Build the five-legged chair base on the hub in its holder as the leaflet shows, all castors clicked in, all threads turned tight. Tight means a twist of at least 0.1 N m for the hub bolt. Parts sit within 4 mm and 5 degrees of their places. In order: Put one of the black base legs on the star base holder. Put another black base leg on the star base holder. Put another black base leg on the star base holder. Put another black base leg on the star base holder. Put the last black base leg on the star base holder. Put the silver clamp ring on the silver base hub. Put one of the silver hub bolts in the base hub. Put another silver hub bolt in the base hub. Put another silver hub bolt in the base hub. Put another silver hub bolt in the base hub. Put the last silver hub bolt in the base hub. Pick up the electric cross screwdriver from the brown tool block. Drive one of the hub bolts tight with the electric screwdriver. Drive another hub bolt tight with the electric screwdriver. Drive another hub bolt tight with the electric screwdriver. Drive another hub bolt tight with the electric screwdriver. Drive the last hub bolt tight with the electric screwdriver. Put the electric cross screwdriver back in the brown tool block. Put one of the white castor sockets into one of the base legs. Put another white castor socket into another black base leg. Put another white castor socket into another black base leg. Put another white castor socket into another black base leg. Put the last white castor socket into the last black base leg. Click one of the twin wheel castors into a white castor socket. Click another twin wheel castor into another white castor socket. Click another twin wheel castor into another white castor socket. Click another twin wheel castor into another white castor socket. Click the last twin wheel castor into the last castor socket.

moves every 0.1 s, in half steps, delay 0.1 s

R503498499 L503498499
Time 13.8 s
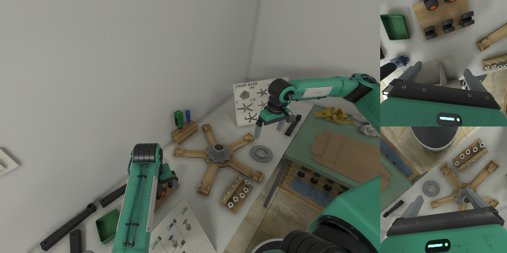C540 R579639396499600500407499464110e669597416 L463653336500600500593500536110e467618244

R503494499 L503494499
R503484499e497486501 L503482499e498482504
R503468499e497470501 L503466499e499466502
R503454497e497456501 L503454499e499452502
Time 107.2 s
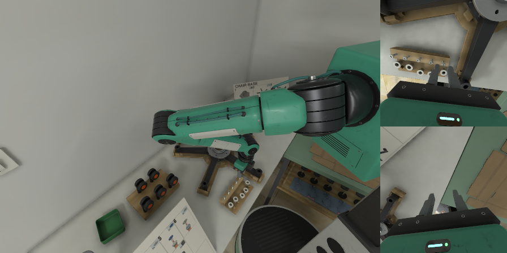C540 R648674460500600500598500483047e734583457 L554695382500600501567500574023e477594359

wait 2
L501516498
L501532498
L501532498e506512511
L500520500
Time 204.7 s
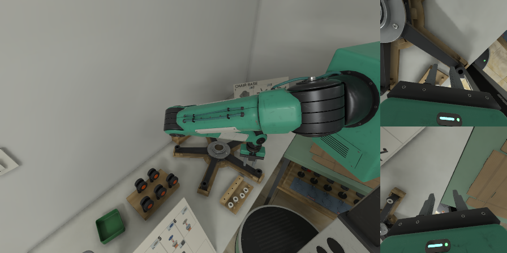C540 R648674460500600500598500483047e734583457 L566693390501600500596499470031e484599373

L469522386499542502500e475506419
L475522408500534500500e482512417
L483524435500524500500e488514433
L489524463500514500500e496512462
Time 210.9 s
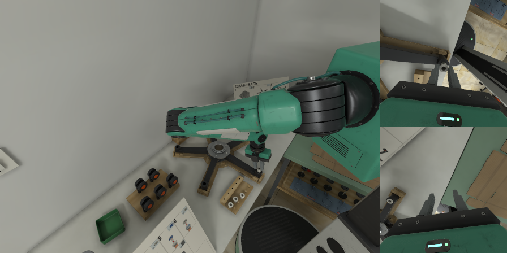C540 R648674460500600500598500483047e734583457 L578692387520597485578475443022e485601373

L498502499510500513500
L499504497512500518500
L501506498512500518500
L501508498510500517500
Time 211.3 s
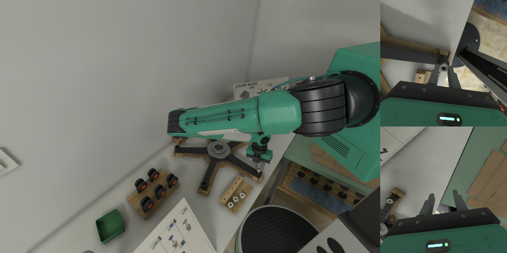C540 R648674460500600500598500483047e734583457 L578692387513599491580484442022e486603374

L502508496511500515500
L502508496508500512500
L502508496507500509500
L503510497
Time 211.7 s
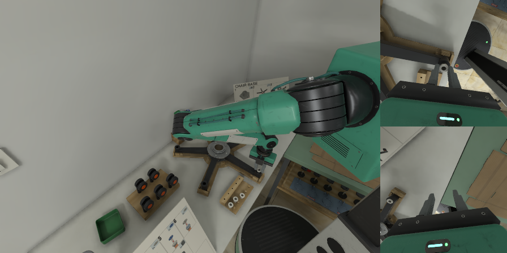C540 R648674460500600500598500483047e734583457 L578694387503600497581496441022e490608377

L502510496
L502508496
hold
hold
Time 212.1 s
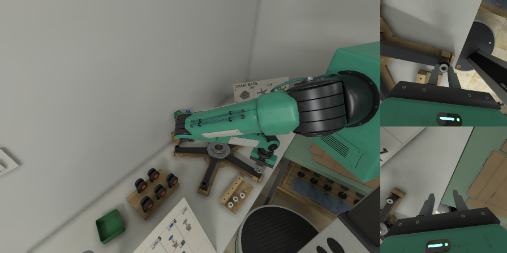C540 R648674460500600500598500483047e734583457 L579696387500600499581499441022e492610377

L501500498500500500510
L501500498500500500509
hold
hold
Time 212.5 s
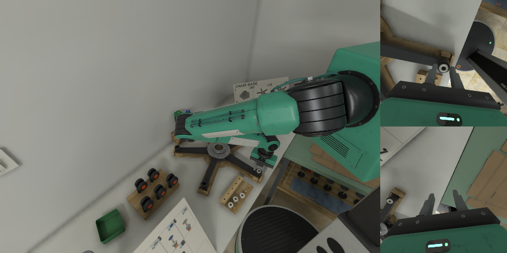C540 R648674460500600500598500483047e734583457 L579696387500600499581499441032e492610377

hold
hold
L493488491500506500500
L481478477502512501500e481474494
L459484453502528501500
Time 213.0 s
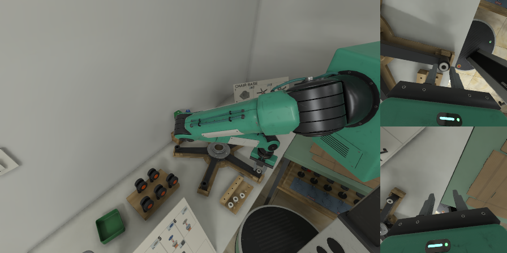C540 R648674460500600500598500483047e734583457 L578695386500600499579499439031e491609377

L437498431500542500500
L420508414500554500500e439462404
L416512408501556498500e440468370
L426516416500550500500e452474368
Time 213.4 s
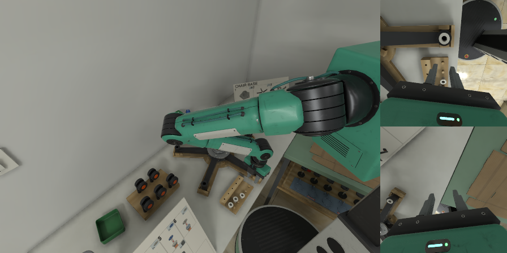C540 R648674460500600500598500483047e734583457 L564695372500600500556500417031e482602366

L439518432500542500500e470478388
L461522458500528500500e485488425
L477522476500516500500
L491514490
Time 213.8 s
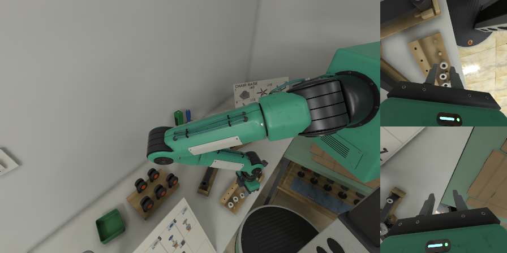C540 R648673460500600500598500483047e734583457 L553699360501600500533500406031e475597343

hold
hold
hold
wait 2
L502498501
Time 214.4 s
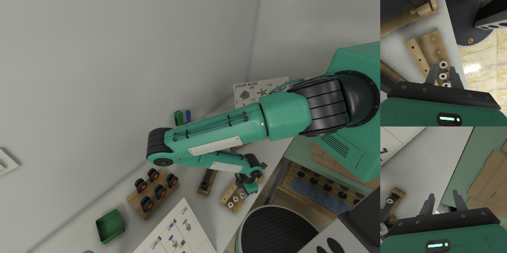C540 R648674460500600500598500483047e734583457 L552701359500600500532500405031e475597341

hold
L503498499
hold
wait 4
L501514498
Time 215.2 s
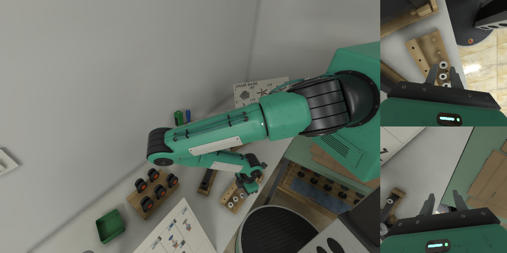C540 R648674460500600500598500483047e734583457 L552700359500600500532500405031e475598341

L500526500
L500526500
L501516498502502501500
hold
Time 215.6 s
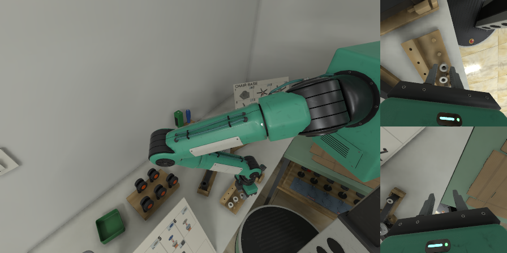C540 R648674460500600500598500483047e734583457 L552705359500600500531500405031e476600342

hold
hold
L500500500500500500469
hold
hold
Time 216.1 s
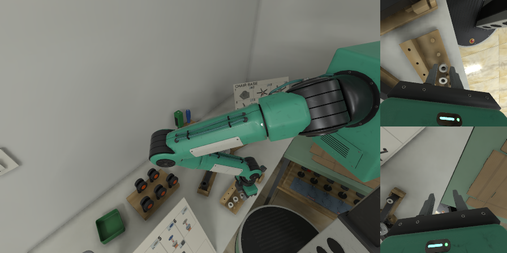C540 R648674460500600500598500483047e734583457 L552706359500600501531500405023e476600342

hold
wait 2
L499480502
L497460512
L492444542502500501500
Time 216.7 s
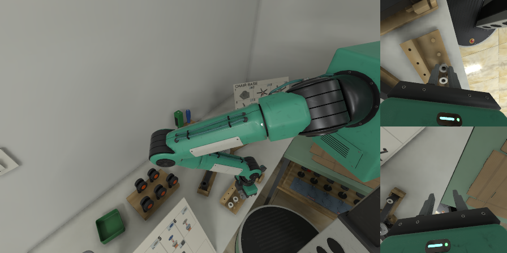C540 R648674460500600500598500483047e734583457 L552704359500600501531500405022e476600342

L481438579506500502500
L474438602506500502500e488456530
L472442612506500502500e491458539
L470452622506500502500
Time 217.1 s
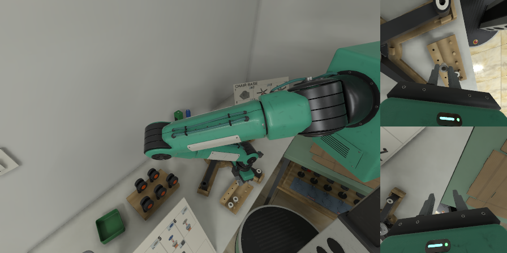C540 R648674460500600500598500483047e734583457 L549692373499600503531503405022e473592344

L469466625507500503500
L468478627507500503500
L468486627507500503500e507484557
L467492629507500503500e513488564
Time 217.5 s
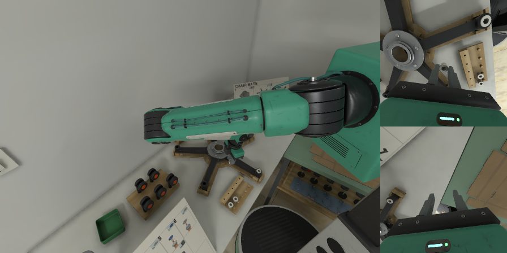C540 R648674460500600500598500483047e734584457 L542685399498600507530507405022e473586353

L466496631507500503500e517492565
L465500628507500503500e520500562
L467502629508500501500e522498563
L467504629508500501500
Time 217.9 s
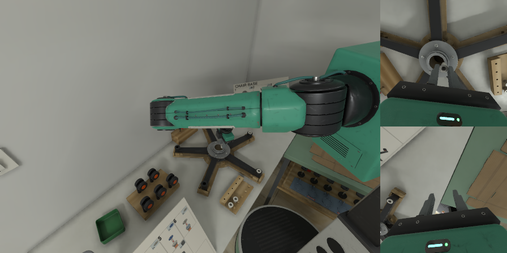C540 R648674460500600500598500483047e734583457 L535684426496599511530512405022e476584366

L467504629509500504500
L465506628509500504500
L465508628507500503500
L465508628507500503500e548512573
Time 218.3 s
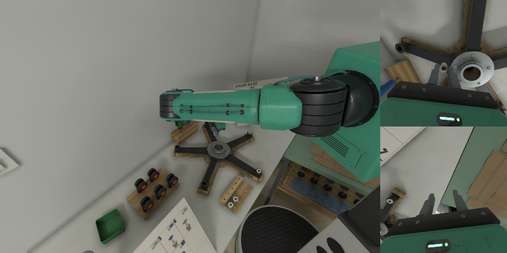C540 R648674460500600500598500483047e734583457 L528686454495598517530517406022e482586379

L467508625509500504500e552514573
L470508611507500503500e552520562
L477510590506500502500e550522553
L482512560506500502500e540520540
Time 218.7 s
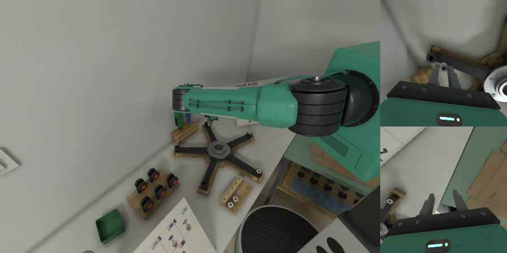C540 R648674460500600500598500483047e734583457 L521688480493598521530522407022e492589393

L489514537
L495510513
hold
hold
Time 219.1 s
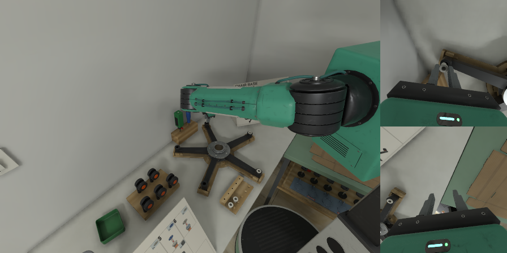C540 R648674460500600500598500483047e734583457 L519690490492597523530524408022e498591399

hold
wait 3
L500498496
hold
hold
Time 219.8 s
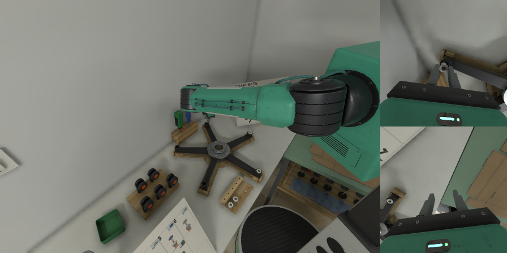C540 R648674460500600500598500483047e734583457 L519690489492597523530524408022e497591398

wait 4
L501500498
L501506498501500503500
L502508496
L501506492501500503500
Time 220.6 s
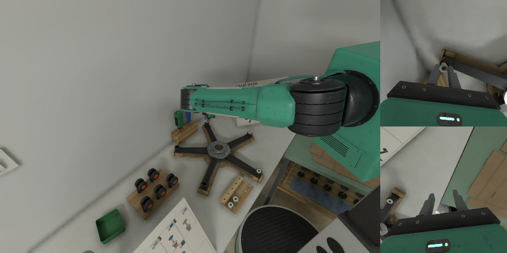C540 R648674460500600500598500483047e734583457 L519691489491597523529525408022e498592398

L502500490
L502498490
L503498493494500498500
L502502494486500497500
